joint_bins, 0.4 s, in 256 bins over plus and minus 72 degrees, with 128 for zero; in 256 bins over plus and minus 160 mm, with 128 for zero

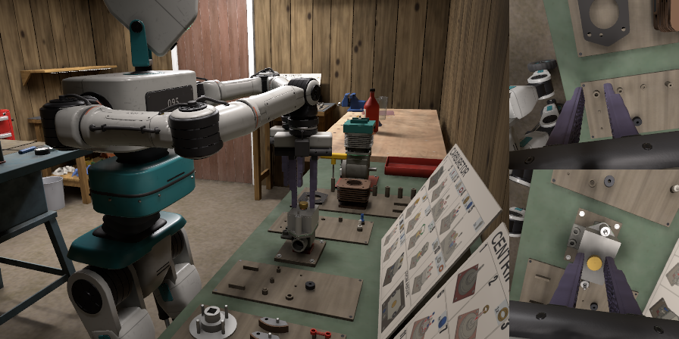R joints 90 5 -82 77 -92 98 -31, 473 26 129, 0 0 -100, 98 22 0, 30. L joints 99 64 -98 124 -87 88 -29, 373 264 96, 0 0 -100, 100 3 0, 30. Torso joints 388. Base. Camera 732 -863 480, -38 88 -28, 92 39 -3

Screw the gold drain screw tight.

129 128 127 128 129 127 61 27 128 128 128 128 128 128 128 60 128 128 128 128
